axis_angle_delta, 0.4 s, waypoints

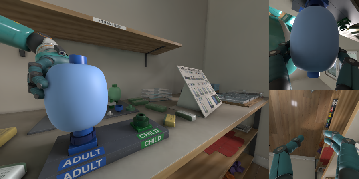R 431 -337 128, 0 0 -100, 55 84 0, 56, tips 0 -37 146, 12 36 147, -12 36 147. L 352 209 170, -22 -81 -54, 96 -27 1, 112, tips 0 66 146, 12 -64 146, -12 -62 147. Base. Camera 181 24 183, 96 26 -11, 26 -97 0

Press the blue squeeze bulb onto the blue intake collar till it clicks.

right position: 0.0 0.0 0.0; gripper: 5.6; thumb: 0.0 0.0 0.0; index: 0.0 0.0 0.0; middle: 0.0 0.0 0.0
left position: 0.0 0.0 -0.4; gripper: 12.0; thumb: 0.0 0.4 0.0; index: 0.0 -0.5 0.0; middle: 0.0 -0.5 0.0
base: 0.0 0.0 0.0
